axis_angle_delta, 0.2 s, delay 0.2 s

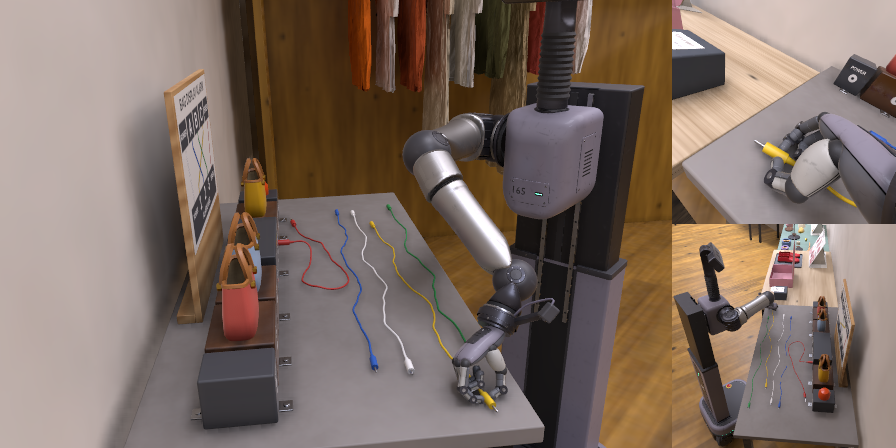R 555 161 -2, 25 41 -88, 86 -51 0, 2, tips 15 27 90, 16 47 92, 6 36 57, -8 34 51. Base. Camera 1209 509 562, -66 -66 -35, -70 72 -4

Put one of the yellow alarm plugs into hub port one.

position: -0.1 0.2 2.1; rotation: -0.24 -0.17 -0.96 0.1; gripper: 0.0; thumb: 0.0 0.3 -0.1; index: 0.0 -0.3 -0.1; middle: 0.0 0.0 0.0; ring: 0.0 0.0 0.0
base: 0.0 0.0 0.0
